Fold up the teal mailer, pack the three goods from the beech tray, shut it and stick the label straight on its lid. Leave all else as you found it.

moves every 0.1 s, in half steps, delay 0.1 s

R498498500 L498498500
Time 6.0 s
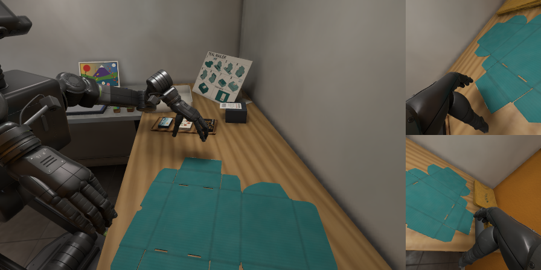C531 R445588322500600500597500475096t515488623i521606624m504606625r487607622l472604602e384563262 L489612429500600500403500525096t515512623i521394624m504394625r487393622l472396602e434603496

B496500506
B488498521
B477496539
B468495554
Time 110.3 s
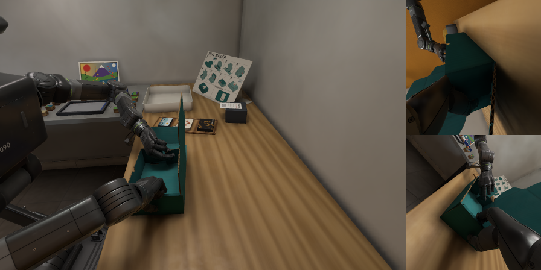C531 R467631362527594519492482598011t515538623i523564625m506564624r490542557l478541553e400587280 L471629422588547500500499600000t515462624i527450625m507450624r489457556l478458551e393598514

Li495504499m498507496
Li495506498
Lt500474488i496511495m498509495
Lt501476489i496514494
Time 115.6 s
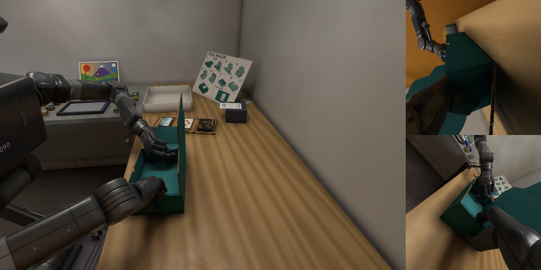C531 R467631362527594519492482598010t515539623i523564625m506564624r490542557l478541553e400587280 L471629422588547500500499600000t515462624i527449625m505450624r489457556l478458551e393598514

hold
hold
Li495514493m499508495
hold
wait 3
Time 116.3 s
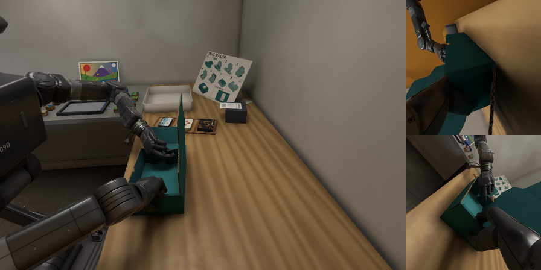C531 R467631362527594519492482598010t515539623i523564625m506564624r490542557l478541553e400587280 L471630422588547500501499600000t515462624i524448626m506449625r489457556l478458551e393598514

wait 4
Lt501482493i498511496m499506498
Lt500495498i499503499m500502499
Lt500501500i500499500m500499500
Lt500501500
Lt500501500i500498500m500498500
Lt500502500i500498500m500497500
Lt500506500i500491500m500492500r500501502l500500501
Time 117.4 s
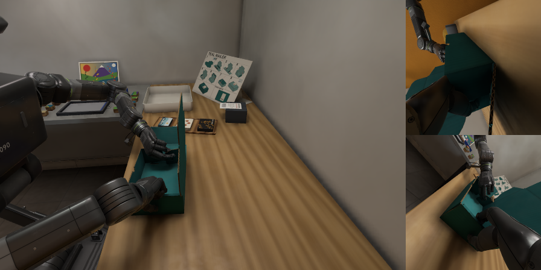C531 R467631362527594519492482598010t515539623i523564625m506564624r490542557l478541553e400587280 L471630422588547500501499600003t514464624i524446626m506447625r489457556l478458551e393598514

Lt500512500i500487500m500486500r500502504l501502503
Lt501516500i499486499m500483500r500501503l501503504
Li500487500m500486500r500501506l501502505
Lt500506500
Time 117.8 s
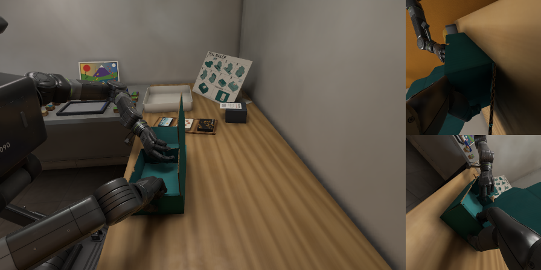C531 R467631362527594519492482598010t515539623i523564625m506564624r490542557l478541553e400587280 L471630422588547500501499600034t515479624i523431625m506429625r490459560l478461555e393598514

Ll501500503
Lr500500502
Lr500500502l500500502
hold
Lr500500502l500500501
L498492500500500502500
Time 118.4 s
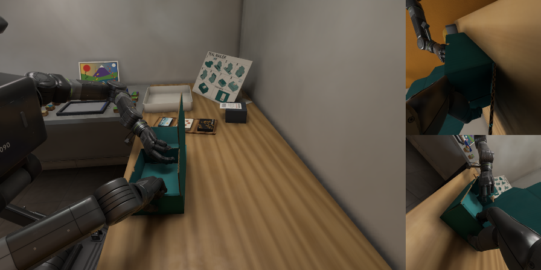C531 R467631362527594519492482598010t515539623i523564625m506564624r490542557l478541553e400587280 L471630422588547500501499600039t515480624i524426625m506426625r490459565l478461559e393598514

L494468502500498514500
L490440504498496526500
L484424508498496534500
L482422516499494538500
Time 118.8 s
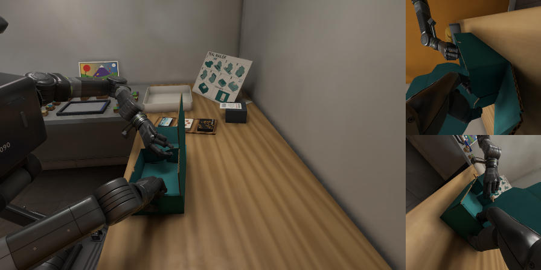C531 R467631362527594519492482598010t515539623i523564625m506564624r490542557l478541553e400587280 L469621423580560501499500600039t515480624i524426625m506426625r490459566l478461560e396588515

L482424526501492540500
L483428536501490542500
L481434542503490542500
L483436552503490540500
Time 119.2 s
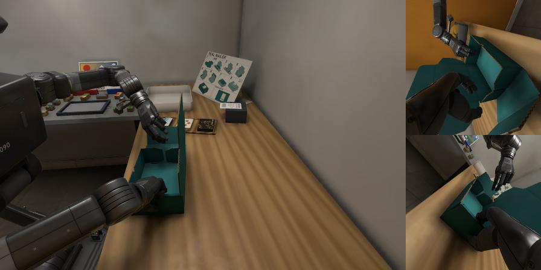C531 R467631362527594519492482598010t515539623i523564625m506564624r490542557l478541553e400587280 L465607430561579506493498600039t515480624i524426625m506426625r490459566l478461560e396576516

L485446572505492540500e484462512
L489458592505494536500e474470516
L494474608506494532500e464480523
L498490612506496526500
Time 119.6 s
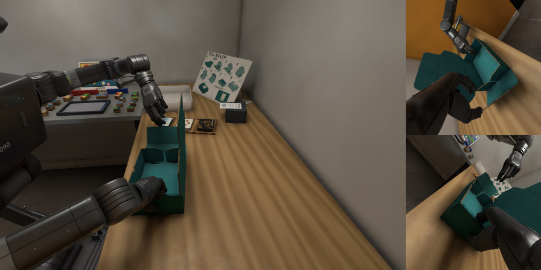C531 R467631362527594519492482598010t515539623i523564625m506564624r490542557l478541553e400587280 L462599447539591512489492599039t515480624i524426625m506426625r490459566l478461560e391570520

L499516600506498522500
L501542578506500518500
L505570542504502512500
L506578510502504506500
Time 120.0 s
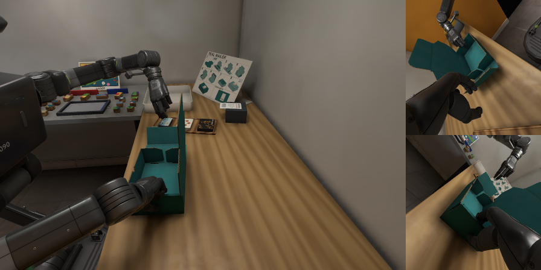C531 R467631362527594519492482598011t515539623i523564625m506564624r490542557l478541553e400587280 L461606463527595515491487599039t515480624i524426625m506426625r490459566l478461560e387571522

L504554494
L500520496
hold
hold
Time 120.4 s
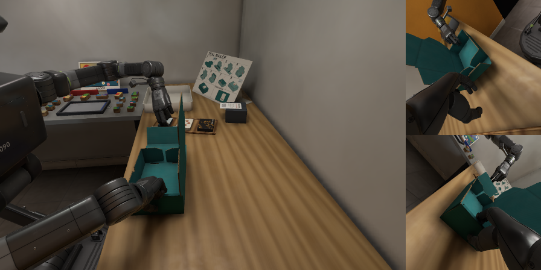C531 R467631362527594519492482598011t515539623i523564625m506564624r490542557l478541553e400587280 L462613463527595515492487599039t515480624i524426625m506426625r490459566l478461560e387574522

hold
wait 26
L504504476
L505506452
L505502436496502500500e532498482
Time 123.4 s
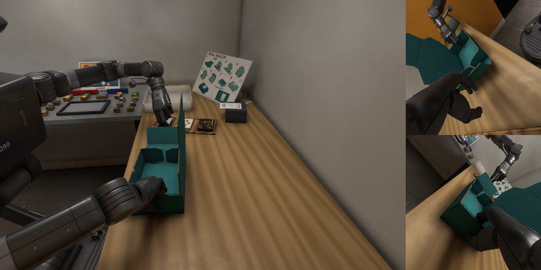C531 R467631362527594519492482598011t515539623i523564625m506564624r490542557l478541553e400587280 L462614460527595515492487599039t515480624i524426625m506426625r490459566l478461560e390574521

L503492438490504500500
L503484442486504498500m500499501
L503482442486504498500
L503484442484504500500m500499500
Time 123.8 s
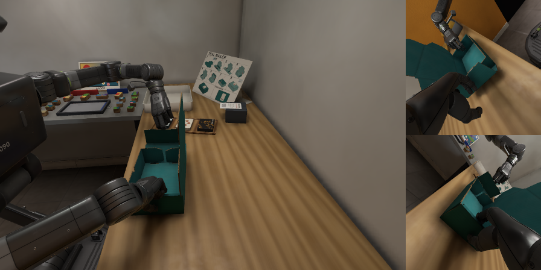C531 R467631362527594519492482598011t515539623i523564625m506564624r490542557l478541553e400587280 L463612447528596508494493600040t515480624i524426625m506426625r490459566l478461560e395574518

L503486440482506500500
L503492442480506498500
L503496442480506498500
L503504442484504498500e520508484
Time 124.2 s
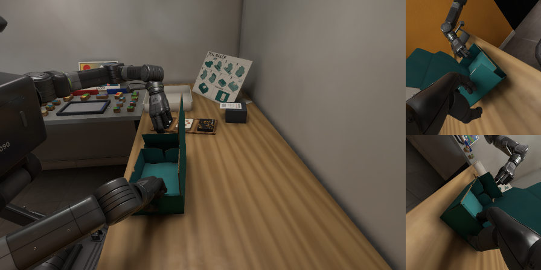C531 R467631362527594519492482598011t515539623i523564625m506564624r490542557l478541553e400587280 L464610435528596495498506600039t515480624i524426625m506426625r490459566l478461560e399577514

L503512442
L501524444506498500500i500499500
L499534450520494502500i500498500
L497540464530492502500
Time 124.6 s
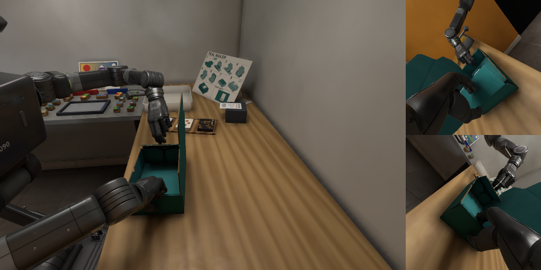C531 R467631362527594519492482598011t515539623i523564625m506564624r490542557l478541553e400587280 L464613423528596493498508600039t515480624i524427625m506425625r490459566l478461560e405577509

L498540482532492502500
L498542498534490502500
L498540506534490502500i500497500
L498528508522494500500
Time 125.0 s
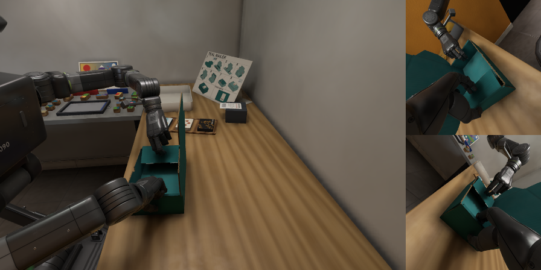C531 R467631362527594519492482598011t515539623i523564625m506564624r490542557l478541553e400587280 L464622421526595517492485599040t515480624i524426625m506425625r490459566l478461560e412574502

hold
hold
Li501501500
Li501502500
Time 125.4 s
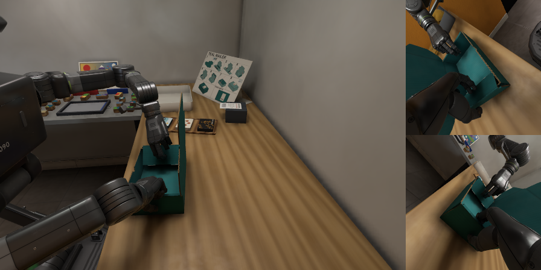C531 R467631362527594519492482598010t515539623i523564625m506564624r490542557l478541553e400587280 L464624422526594523490479597041t515480624i524423625m506425625r490459566l478461560e413574501

Li501503501
hold
L498500502502500500500
Li500503500
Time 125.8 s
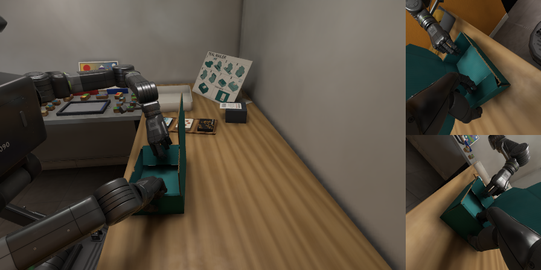C531 R467631362527594519492482598010t515539623i523564625m506564624r490542557l478541553e400587280 L464624422526594523490479597041t515480624i524424626m506425625r490459566l478461560e413574501

Li500504499
hold
L500500502
Li499505499
L500500504498500500500t500498500i499503499m500502500
L500506508486504500500t500496500i500501500m500504500
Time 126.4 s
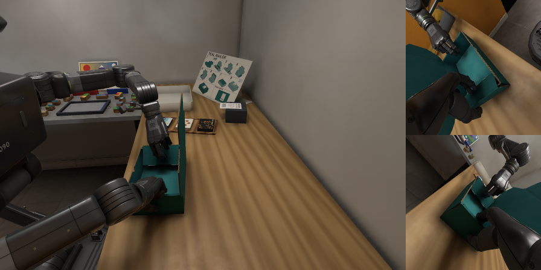C531 R467631362527594519492482598010t515539623i523564625m506564624r490542557l478541553e400587280 L464624422526594523490479597040t515480624i524425625m506426625r490459566l478461560e413574501

L502512514472508500500t500496500m500504500e468522534
L504516516462510503500t500496500i500499500m500504500e461530541
L504516516460512501500t500497500i500499500m500499500
L502514514460512501500t500497500
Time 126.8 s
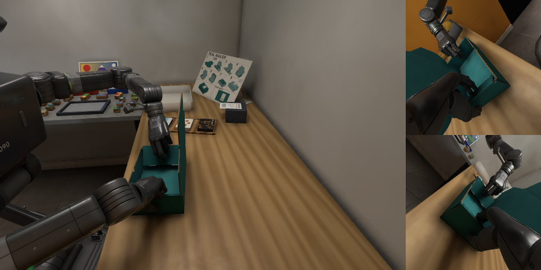C531 R467631362527594519492482598010t515539623i523564625m506564624r490542557l478541553e400587280 L464627423526597500497501600034t515476624i524424625m506429625r490459566l478461560e406580508

L500510512460510499500t500497500
L502506508460510499500t500497500
L502506508460510499500t500497500
L502504506472506498500t500497500
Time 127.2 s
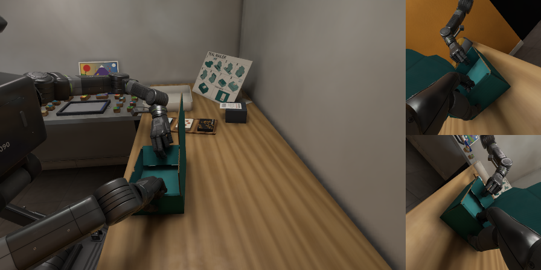C531 R467631362527594519492482598010t515539623i523564625m506564624r490542557l478541553e400587280 L464628423526593472504528596033t515472624i524423625m506426625r490459566l478461560e399588512

Lt500497500
Lt500497500i500501500m500500501
Lt500497500
Lt501492497i499506499m500505498r500500499l501500499
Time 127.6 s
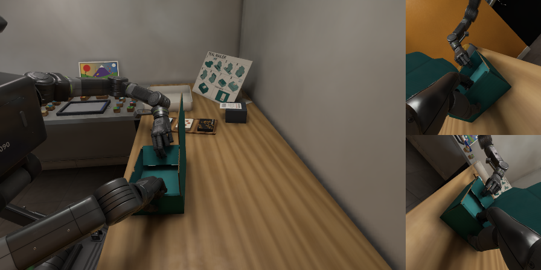C531 R467631362527594519492482598010t515539623i523564625m506564624r490542557l478541553e400587280 L464628424526591467505533594031t515470624i524422626m506425626r490459566l478461560e398590512

L500500500502500500500t502481493i499512498m500512496r500500497l501500497
L500500500510498500500t503471488i498518497m499517494
L498498496518496500500t503474489i499514497r500500497
L498496494524494500500t503475489i499512497m499512496r500500497l501499497
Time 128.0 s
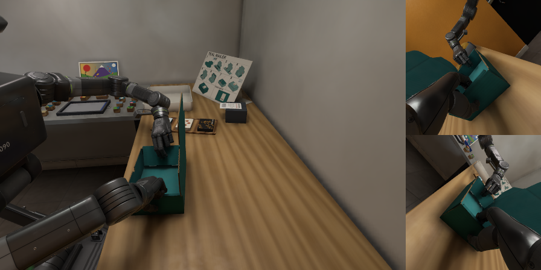C531 R467631362527594519492482598011t515539623i523564625m506564624r490542557l478541553e400587280 L464629424526593473504527596017t515463622i523431625m506432624r490459563l479461557e399589512

L498498492526492502500t503475489m500512496
L500500492526492502500i499511497r500500497
L500500494526494502500t504473488r500499497l500500498e524470486
L500502494526494502500m500511497l500500498
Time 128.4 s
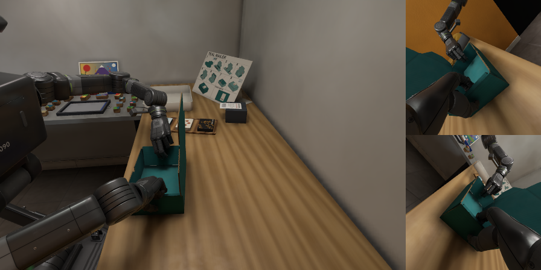C531 R467631362527594519492482598011t515539623i523564625m506564624r490542557l478541553e400587280 L464629424526596491499510600014t515463623i523433624m506435623r490459560l479460554e403583510

L500502494526492502500
L500504494526492500500t504473487i499509498r500499498l500499498
L500504494526492500500
L500504492526494502500
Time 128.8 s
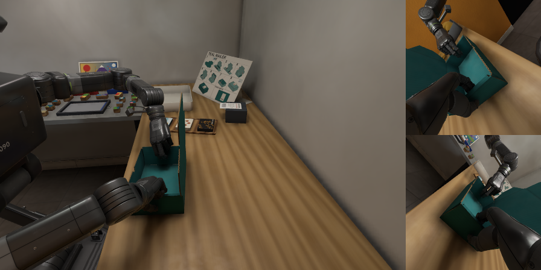C531 R467631362526594519492482598011t515539623i523564625m506564624r490542557l478541553e400587280 L464629424526596509494492599010t515462623i523436623m507437623r490458557l479459552e408579506

L500506492526494502500t504473487i499506499r500499498l500499499
L500504494518496502500
L500504496
hold
